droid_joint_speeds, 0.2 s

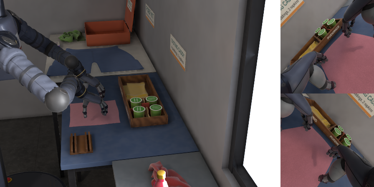R joints 55 49 -93 125 17 -70 80, 434 -137 47, 0 -1 -100, 99 16 0, 74, tips 15 2 125, 21 91 126, 4 91 126, -13 92 121, -27 90 109. L joints 41 32 -73 115 18 -74 57, 452 39 46, 0 0 -100, -93 35 0, 74, tips 15 -2 124, 21 -91 125, 4 -92 126, -13 -92 122, -28 -94 108. Torso joints 720. Base. Camera 244 -1779 960, 23 87 -44, 97 -26 -1

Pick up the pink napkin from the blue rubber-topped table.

[-0.09, -0.03, -0.03, -0.10, -0.11, 0.08, 0.03, 0.23, 0.000, 0.000, 0.000, 0.000, 0.000, 0.000, 0.000, 0.000, 0.000, 0.000, 0.000, 0.000, 0.000, 0.000, 0.000, -0.07, -0.01, -0.03, -0.10, -0.09, 0.11, 0.01, 0.23, 0.000, 0.000, 0.000, 0.000, 0.000, 0.000, 0.000, 0.000, 0.000, 0.000, 0.000, 0.000, 0.000, 0.000, 0.000, 0.000, 0.000, 0.000, 0.00]
